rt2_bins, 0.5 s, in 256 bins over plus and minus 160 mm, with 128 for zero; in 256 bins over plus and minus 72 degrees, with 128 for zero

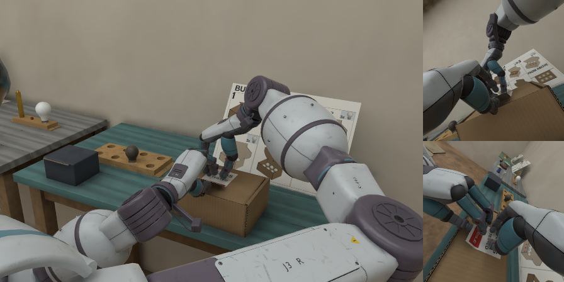R 810 -33 111, 1 0 -100, 4 100 0, 19, tips 22 39 152, 30 78 153, 6 79 153. L 750 -37 120, 83 5 -56, -56 -11 -82, 15, tips 22 -39 153, 33 -75 155, 9 -75 154. Base. Camera 23 -446 561, 81 45 -38, 49 -87 3

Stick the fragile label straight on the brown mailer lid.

0 128 128 128 128 128 128 197 128 128 128 128 129 128 128 128 128 125 128 129 128 128 128 215 128 128 128 128 128 128 128 128 128 128 128 128
